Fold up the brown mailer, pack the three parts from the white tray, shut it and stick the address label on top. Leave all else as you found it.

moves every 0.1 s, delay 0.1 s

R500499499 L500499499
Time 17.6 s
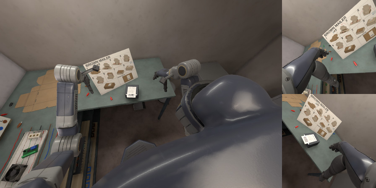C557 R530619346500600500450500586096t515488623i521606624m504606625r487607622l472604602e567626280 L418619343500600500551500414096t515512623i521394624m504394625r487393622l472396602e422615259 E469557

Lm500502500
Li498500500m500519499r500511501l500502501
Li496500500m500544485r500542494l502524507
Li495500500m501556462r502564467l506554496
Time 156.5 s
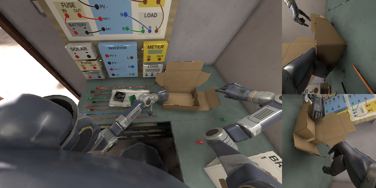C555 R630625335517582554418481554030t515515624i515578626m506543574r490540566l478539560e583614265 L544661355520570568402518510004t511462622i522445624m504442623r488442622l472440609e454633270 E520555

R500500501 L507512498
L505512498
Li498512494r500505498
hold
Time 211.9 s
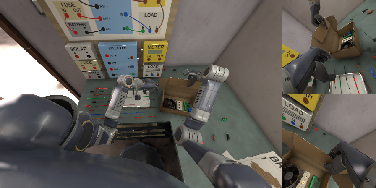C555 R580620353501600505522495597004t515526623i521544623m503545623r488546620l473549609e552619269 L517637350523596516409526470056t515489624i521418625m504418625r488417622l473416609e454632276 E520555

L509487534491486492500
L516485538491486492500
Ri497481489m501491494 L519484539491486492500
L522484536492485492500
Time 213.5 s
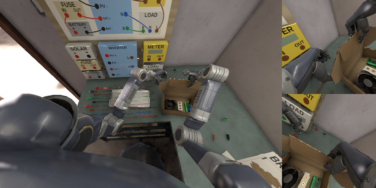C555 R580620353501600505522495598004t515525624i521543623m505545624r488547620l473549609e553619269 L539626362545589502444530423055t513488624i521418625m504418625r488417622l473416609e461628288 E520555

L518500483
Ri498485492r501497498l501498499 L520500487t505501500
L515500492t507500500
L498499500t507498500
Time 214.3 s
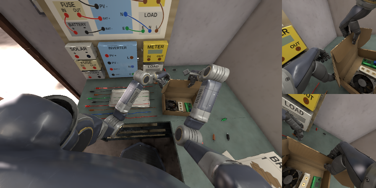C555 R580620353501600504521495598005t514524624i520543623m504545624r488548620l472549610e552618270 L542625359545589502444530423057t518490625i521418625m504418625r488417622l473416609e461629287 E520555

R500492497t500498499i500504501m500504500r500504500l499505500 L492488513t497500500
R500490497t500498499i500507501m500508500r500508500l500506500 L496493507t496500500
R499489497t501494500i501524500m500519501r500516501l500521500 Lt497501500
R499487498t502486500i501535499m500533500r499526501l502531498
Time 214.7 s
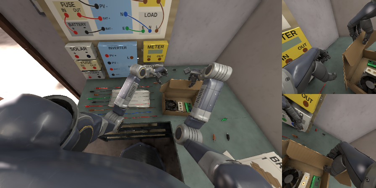C555 R579616352501600505522495598017t513518624i520548625m504551625r488553620l472553610e553617271 L538621364545589502444530423055t517488625i521418625m504418625r488417622l473416609e462627291 E520555

R500488498t503482500i500533499m500528500l504532497
R500494499t503483499i500518500m500516499r500513501l501519498
Rt503489499i500504501m500504500r500508500l499505500
Rt504495499r500505500l499498501
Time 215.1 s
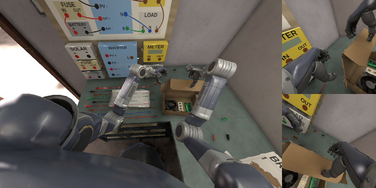C555 R579612352501600505522495597068t515500624i521584624m504582625r488578622l475587608e553616273 L538621365545589502444530423056t515489625i521418625m504418625r488417622l473416609e462627292 E520555

Rt503500500l499497501
Rt502502501
Rt500504501
R499499499t499506501 L500499498
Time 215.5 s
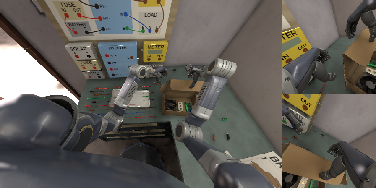C555 R579612352501600505522495597071t518496623i521583625m504582625r488583622l473585609e553616273 L538621365545589502444530423056t515489625i521418625m504418625r488417622l473416609e462627291 E520555

R499499499t498506501
Rt498506501
Rt498506500
Rt498506500
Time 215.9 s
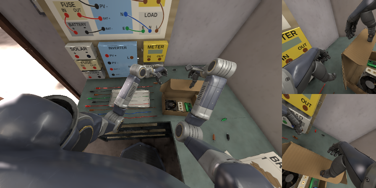C555 R579612352501600505522495597067t517500624i521582625m504582625r488583622l473585609e553616273 L538621364545589502444530423056t515489625i521418625m504418625r488417622l473416609e462627291 E520555

Rt498505500
R500498499t498504500
R501492500t498503500
R506485499501498501500
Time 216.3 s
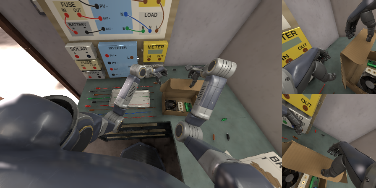C555 R579612351501600505522495597063t515505624i521582625m504582625r488583622l473585609e553615273 L538621364545589502444530423056t515489625i521418625m504418625r488417622l473416609e462627291 E520555

R521480495503494504500t499500500
R535482492506491508500t500499500
R543492490507489509500t501501500
R545503489507488509500t501503500
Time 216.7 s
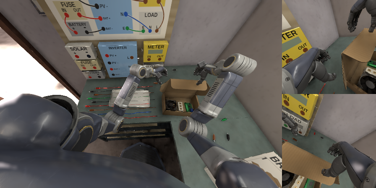C555 R588605350494599509514492599061t514506624i521582625m504582625r488583622l473585609e559611277 L538621364545589502444530423056t515489625i521418625m504418625r488417622l473416609e462627291 E520555

R544508490507488510500t501505500
R540510491507488510500e526489503
R531515493507488509500
R521522495507488509500
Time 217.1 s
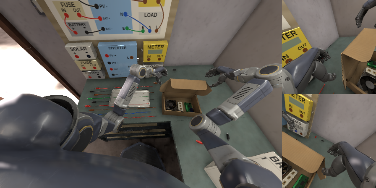C555 R606607346477596517498482598057t515510624i521582625m504582625r488583622l473585609e570608278 L538621364545589502444530423056t515489625i521418625m504418625r488417622l473416609e462627291 E520555

R508532497507488509500
R499533499506490508500
R497519499503495504500
R498504499
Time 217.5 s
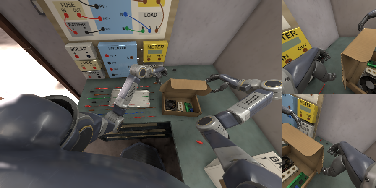C555 R610620346461590521484471594057t515511624i521582625m504582625r488583622l473585609e576608275 L538621364545589502444530423056t515489625i521418625m504418625r488417622l473416609e462627291 E520555

L499499499
R499499499500500500500
hold
hold
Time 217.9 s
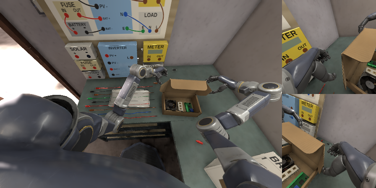C555 R610621345460589521483470594057t515511624i521582625m504582625r488583622l473585609e576609275 L538621364545589502444530423056t515489625i521418625m504418625r488417622l473416609e462627291 E520555

R505500498501493499500 L497500485501493500500
R509501497502487499500 L494500474502487500500
R501500500502491500500 L495500480502490499500
R487499504501497500500 L499500491
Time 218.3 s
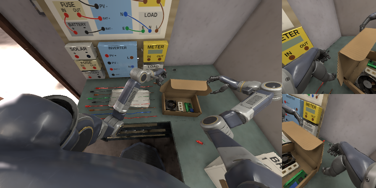C555 R613622345458589519473469591057t515511624i521582625m504582625r488583622l473585609e581605275 L537621359545589508452531418056t515489625i521418625m504418625r488417622l473416609e461630284 E520555

R480501500501499500500 L506502488501500500500
R479504492502500500500 L512505479502500500500
R481504488502500500500 L516504476503500500500
R483502489503500500500 L518503479
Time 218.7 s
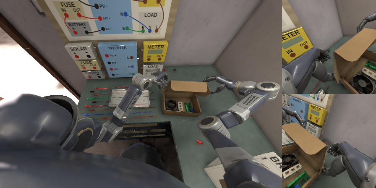C555 R606623344458589519471467590057t515511624i521582625m504582625r488583622l473585609e576609274 L539622353545589512455534417056t514489624i521418625m504418625r488417622l473416609e460631279 E520555

R485502492 L519503484502500500500
R486503494502500500500t501501500 L518503490502500499500
R491502497 L511502495t503500500
R496500499 Lt504499500
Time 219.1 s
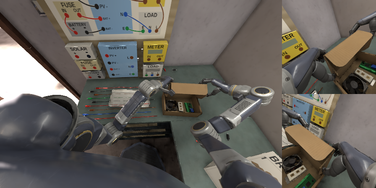C555 R599624341458588523471463588057t514511624i521582625m504582625r488583622l473585609e570614271 L547624346545588515455537419056t513489624i521418625m504418625r488417622l473416609e460632277 E520555

Rt502501501 L500500499
Lt504499500
Lt504499500
hold
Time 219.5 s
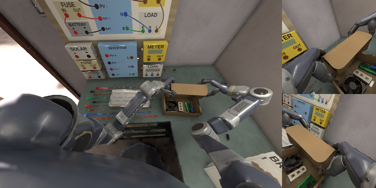C555 R599624341458588523470463588057t514511625i521582625m504582625r488583622l473585609e569615271 L548624346545588515455537419056t514489624i521418625m504418625r488417622l473416609e460632277 E520555

R499501496501500500500 L499501496502500500500t504500500
R500507488506499499500t502502500 L498507487506499500500t504500500
R501512481510499499500 L498512479509498499500
R500513482510500500500t502501499 L498513480510499499500
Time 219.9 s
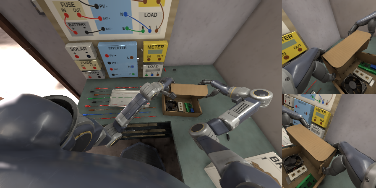C555 R599626338459587527469458586055t515512625i521583625m504582625r488583622l473585609e568618267 L548626343545587520456541421056t516489624i521418625m504418625r488417622l473416609e457633270 E520555

R499513486509500500500 L499513485509500499500t503500501
R498514489508500499500 L499514489508500499500
R498515490508500499500t502499500i500498500 L499515490508500500500t502500501
R498515491508500500500t501499500 L499516491509500500500
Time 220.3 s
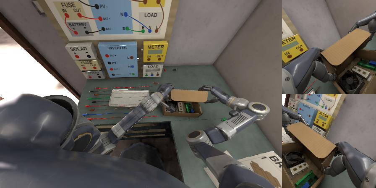C555 R599631334460583538469448580055t515513624i521584625m504582625r488583622l473585609e565622263 L547631338546583531457552426057t517489625i521417625m504418625r488417622l473416609e452633263 E520555

R499516492508500500500t501499500i499498500 L499516492509500499500t500499500i500502500
R499516493508500499500t501499500i499497500 L499516493508500499500t499498499r500504500l500504500
R499514494507500499500 L499514495507500499500t499494499i500504500m500501500r500505500l500505500
R499508497 L500508497t500491499i500505500m500502500
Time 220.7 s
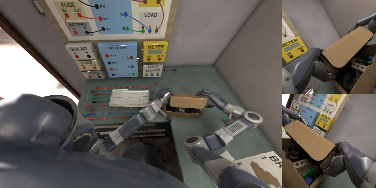C555 R599638331460578548468439573056t515512624i521583625m504582625r488583622l473585609e563625258 L547638335547578541457561434057t516489625i521417625m504418625r488418622l473416609e447633256 E520555

R499502499501500500500t501499501 Lt500493500
L500501500t500495500m500502500r500502500l500502500
Ri500496501 Lt500499500i500504500
R500502500t501494500i501500500m500504500r500504500l501501501 Lt501501500i500503500
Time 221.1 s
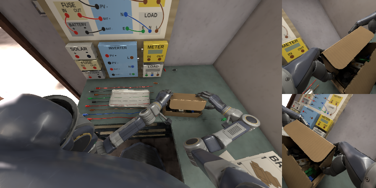C555 R599639330461576551468436570056t516512625i520583625m504582625r488583622l473585609e562626257 L547639334548576544457564436051t515485624i521417625m504420625r488423622l473421609e446633254 E520555

R504501500t500493500i501501500 Lt501502500m500499500
R508500499t500492500r500503500
R513497499t498491500i500501500l499502500 Li500502500
R514491497499502499500t498502500i500495500m500494500r500494500l499496499e507494509
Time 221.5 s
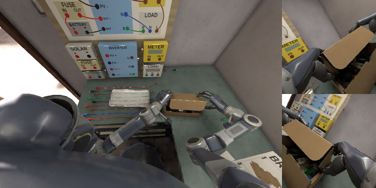C555 R602639330460576551468436570060t517510625i521584625m504586625r488586622l473586610e565624258 L547639334548576544457564436054t514487624i521417625m504419625r488423622l473422609e446633254 E520555

R511479493496508497500t498503500m500490500r500490500l499491499
R505468490493513496500t499511500m500495500r500495500
R500466488493515495500t500504500i500495500m500495500r500495500l500497500
R496470486493516495500t500504500m500497500r500497500 Lt501501500
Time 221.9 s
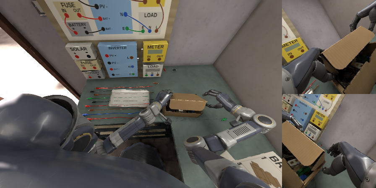C555 R606629327471582550476443579049t515515625i521580625m504579625r488579622l472578609e563625258 L547640334548576544457564436054t514487624i521417625m504419625r488423622l473422609e446633254 E520555

R489476485492516495500t500499500i500499500m500499500
R479482485492515495500t500505499i500498500m500499500l500499500
R466491488493515495500t500501500i500499500
R456499492493515496500t500505499i500496499m500498499
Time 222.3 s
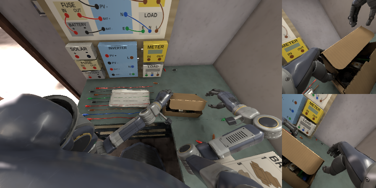C555 R600621320490589544493455589044t515517624i521576625m504577625r488576622l472578609e555629250 L547640334547576544457564436055t514487624i521416625m504419625r488423622l473422609e446633254 E520555

R451505497494514496500t499500500i500499500m500499500
R456508500495511496500
R476504500498506498500t500499500
R494501500
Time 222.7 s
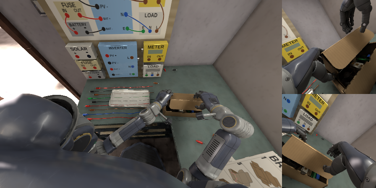C555 R581623319503593537507463593041t515519624i521575625m504575625r488576622l472577609e549633227 L547640335547576544457564436054t514487624i521416625m504419625r488423622l473422609e447633254 E520555

hold
hold
hold
R500506500
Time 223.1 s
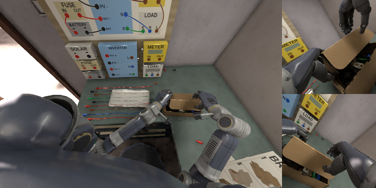C555 R581623320503593537508463592042t515518624i521575625m504575625r488576622l472577609e549633225 L547640335547576544457563436055t514487624i521416625m504419625r488423622l473422609e446633254 E520555

R500512502
R500514503501500500500
R499514503504500500500 L499500499
R499514501507499499500 L495500499t501501500i500501500m500499500r500498500l500498500
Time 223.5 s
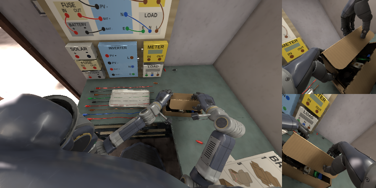C555 R581628321503592539508461592042t515518624i521575625m504575625r488576622l472577609e550633221 L547640334547576544457563436054t514487624i521416625m504419625r488423622l473422609e446633254 E520555

R499515497509499499500 L491498500t501504500i500499500m500497500r500494500l500494500
R499516495510500499500 L487496501t500506500i500497500m500495500r500491500l500493500
R499516495510500500500m501500500 L484492500r500492500l500492500
R498516495510500500500 L476484497t500504500
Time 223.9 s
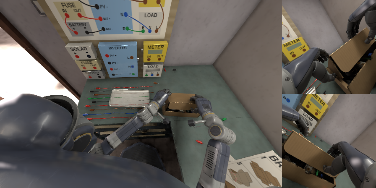C555 R581634321504586551506449586042t515518624i521575625m504576625r488576622l472577609e552631207 L543639335547576544457563436060t515490624i521415625m504416625r488417622l473416609e445632252 E520555

R499515494510500499500e512488469 L469475493t500501500
R500511492504500499500m500499500e509491479 L466472491
R499508491497500500500i499499500e502497492 L467473491
R498505490490500501500 L480484495
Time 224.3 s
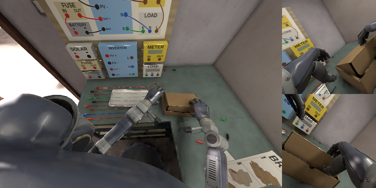C555 R581639318505581559506441581044t515518624i521577626m504577626r488576622l472577609e555627195 L530628332548576544457564436063t515492624i521414625m504414625r488414622l473412609e439630244 E520555

R498504489484500501500 L494495498
R500505490481500501500m500497499
R500507491481500501500i500497499 L500500500
R500507491483500501500m500496499
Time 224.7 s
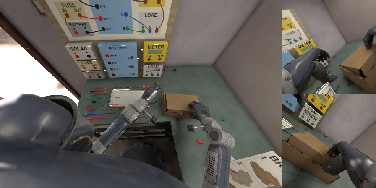C555 R580642313503592538507462592043t515518624i520576626m504577626r488576622l472577609e553629200 L526625331547576544457563436063t515492624i521414625m504414625r488414622l473412609e437628242 E520555

R499508491485500501500
R499509493490500501500i501500500
R499510496
R500510498i500501501m500496500
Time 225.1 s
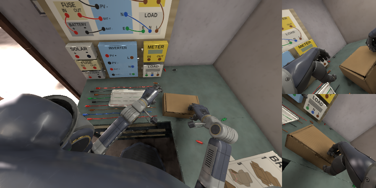C555 R580646310502598521508479597042t515518624i521574625m504576625r488576622l472577609e552632208 L526626331547576544457563436063t515492624i521414625m504414625r488414622l473412609e437628242 E520555

R500509499
R499506499i500501500
R499506499
R499502499
